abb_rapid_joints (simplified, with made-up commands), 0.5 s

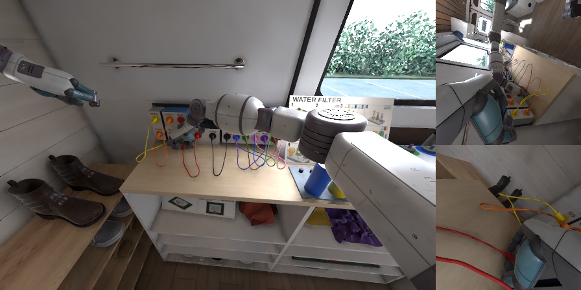R joints 122 12 -93 67 106 -50 -47, 871 180 1, 19 0 -98, -3 100 0, 13, tips 24 34 133, 26 82 135, 9 54 93. L joints 137 79 -82 98 124 -64 -91, 745 437 282, 65 -5 -76, 8 100 0, 13, tips 24 -35 133, 26 -82 135, 9 -54 93. Torso joints 289. Base. Head 0 35. Camera 263 0 455, 81 0 -58, 0 -100 0
T_ROB_R: MoveAbsJ [122.2,11.9,-93.5,66.8,106.3,-50.1,-47.3], v10, fine, tool0;
T_ROB_R: g_MoveTo 13.4;
T_ROB_R: Set_thumb [24.1,34.2,133.4];
T_ROB_R: Set_index [25.8,81.7,134.5];
T_ROB_R: Set_middle [8.6,54.3,92.7];
T_ROB_L: MoveAbsJ [136.8,78.7,-82.3,98.1,124.0,-63.9,-90.5], v10, fine, tool0;
T_ROB_L: g_MoveTo 13.2;
T_ROB_L: Set_thumb [24.1,-34.5,133.0];
T_ROB_L: Set_index [25.7,-82.3,135.4];
T_ROB_L: Set_middle [8.8,-54.0,92.6];
Set_torso [289.1];
Set_base [0.0,0.0,0.0];
Set_head [-0.1,35.5];

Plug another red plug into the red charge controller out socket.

T_ROB_R: MoveAbsJ [121.7,11.4,-93.4,65.6,106.8,-51.0,-48.0], v10, fine, tool0;
T_ROB_R: g_MoveTo 6.9;
T_ROB_R: Set_thumb [23.9,39.3,133.1];
T_ROB_R: Set_index [25.9,78.4,134.8];
T_ROB_R: Set_middle [8.6,54.4,92.9];
T_ROB_L: MoveAbsJ [136.8,78.6,-82.3,98.0,124.1,-63.9,-90.6], v10, fine, tool0;
T_ROB_L: g_MoveTo 13.3;
T_ROB_L: Set_thumb [24.7,-34.7,133.1];
T_ROB_L: Set_index [25.6,-81.8,135.2];
T_ROB_L: Set_middle [8.8,-54.0,92.3];
Set_base [0.0,0.1,0.0];
